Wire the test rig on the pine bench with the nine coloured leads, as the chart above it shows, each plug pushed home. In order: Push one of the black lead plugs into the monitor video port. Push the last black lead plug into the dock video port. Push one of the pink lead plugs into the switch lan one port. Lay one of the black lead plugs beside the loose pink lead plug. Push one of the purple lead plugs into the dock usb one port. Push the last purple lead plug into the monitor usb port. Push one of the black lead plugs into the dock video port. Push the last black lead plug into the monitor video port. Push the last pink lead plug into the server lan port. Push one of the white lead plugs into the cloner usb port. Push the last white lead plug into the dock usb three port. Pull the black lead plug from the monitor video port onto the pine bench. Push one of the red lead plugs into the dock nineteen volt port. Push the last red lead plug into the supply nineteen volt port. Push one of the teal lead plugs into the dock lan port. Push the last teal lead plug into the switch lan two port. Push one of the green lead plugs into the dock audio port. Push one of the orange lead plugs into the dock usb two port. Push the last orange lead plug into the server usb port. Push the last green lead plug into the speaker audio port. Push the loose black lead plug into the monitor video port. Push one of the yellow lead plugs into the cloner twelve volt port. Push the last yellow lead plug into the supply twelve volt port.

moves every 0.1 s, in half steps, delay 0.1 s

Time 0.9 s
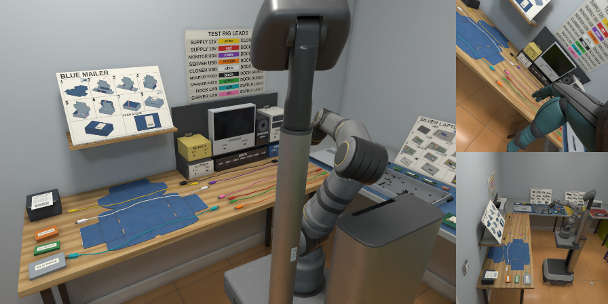C523 R562616493500600500455500589081t513490603i518589604m503590605e571565394

R500450500e500450500
R500456500e500448500
R500470502e500456500
hold
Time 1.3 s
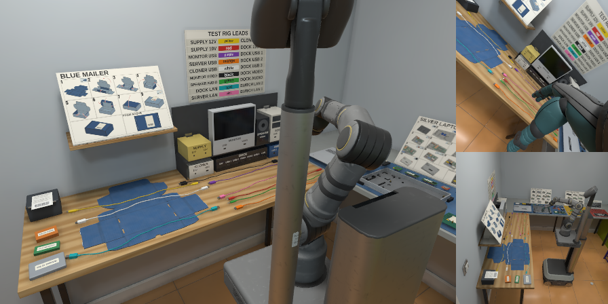C523 R562607493500600500455500589081t513490603i518589604m503590605e571557393

hold
hold
hold
hold
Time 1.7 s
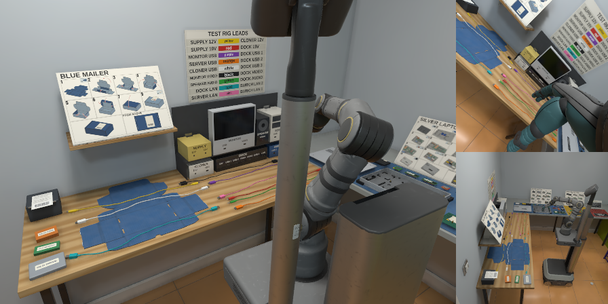C523 R562606493500600500455500589081t513490603i518589604m503590605e571556394

hold
B502497500
B505490501
B509482502
B513475503
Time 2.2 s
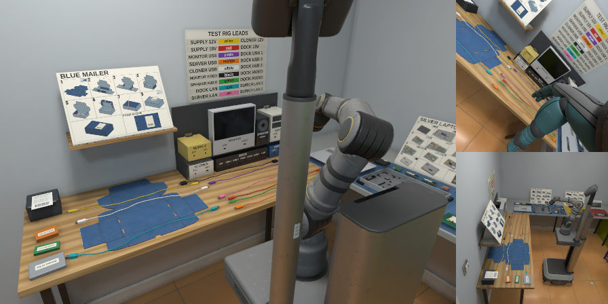C523 R564606496500600500455500589081t513490603i518589604m503590605e573556397

B516468503
B520461503
B523455504
B526450505
